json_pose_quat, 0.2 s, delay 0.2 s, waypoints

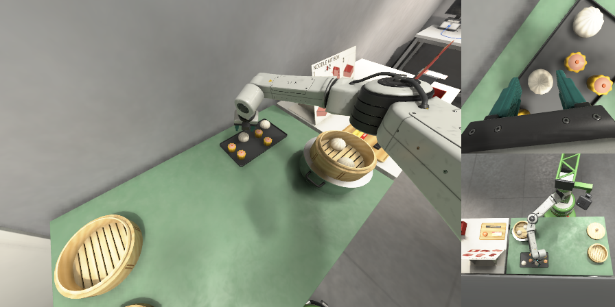R 979 -115 80, 36 -19 -91, -47 -88 0, 59. Base. Head -24 52. Camera 511 165 577, 56 -25 -79, -41 -91 0
{"arm": {"position": [0.979, -0.115, 0.080], "rotation": [0.050, 0.949, -0.236, 0.202], "gripper": 0.059}, "base": [0.000, 0.000, 0.000], "head": [-0.417, 0.909]}

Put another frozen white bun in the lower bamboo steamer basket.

{"arm": {"position": [0.979, -0.115, 0.035], "rotation": [0.047, 0.951, -0.237, 0.194], "gripper": 0.056}, "head": [-0.415, 0.910]}
